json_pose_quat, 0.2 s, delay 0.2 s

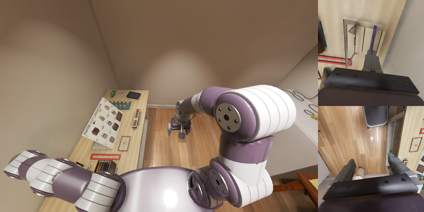R 322 -134 426, 0 0 -100, 0 100 0, 94. L 229 682 133, 0 0 -100, 11 99 0, 1. Base. Camera 21 -1 993, 68 -4 -73, -6 -100 0
{"right": {"position": [0.322, -0.134, 0.426], "rotation": [0.001, 0.000, -1.000, 0.001], "gripper": 0.094}, "left": {"position": [0.229, 0.682, 0.133], "rotation": [0.001, -0.054, -0.999, 0.001], "gripper": 0.001}, "base": [0.000, 0.000, 0.000]}

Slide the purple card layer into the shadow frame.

{"right": {"rotation": [0.000, 0.000, -1.000, 0.000]}, "left": {"position": [0.229, 0.679, 0.214], "gripper": 0.000}}
